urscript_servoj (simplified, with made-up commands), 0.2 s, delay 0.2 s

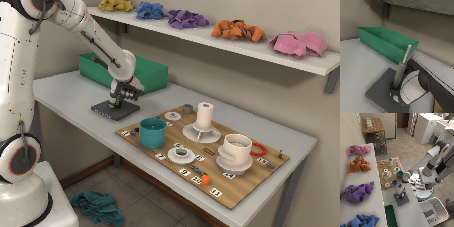R joints -27 11 119 61 26 -62, 523 375 41, -15 34 -93, 85 52 5, 22, tips 22 37 176, 21 97 178, 9 64 90, -14 61 80, -31 59 73. Torso joints 373. Base. Camera 19 -666 572, 54 71 -44, 82 -57 8
servoj([-0.4651, 0.1946, 2.0755, 1.0582, 0.4526, -1.0858])
rq_move(214)
set_thumb([0.022, 0.037, 0.176])
set_index([0.021, 0.097, 0.178])
set_middle([0.009, 0.064, 0.090])
set_ring([-0.014, 0.061, 0.080])
set_little([-0.031, 0.059, 0.073])
set_torso([0.373])
set_base([0.000, 0.000, 0.0000])

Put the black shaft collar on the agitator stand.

servoj([-0.4659, 0.1875, 2.0764, 1.0455, 0.4542, -1.0741])
rq_move(200)
set_thumb([0.021, 0.030, 0.177])
set_index([0.021, 0.100, 0.178])
set_middle([0.009, 0.063, 0.093])
set_ring([-0.014, 0.060, 0.081])
set_little([-0.031, 0.059, 0.074])
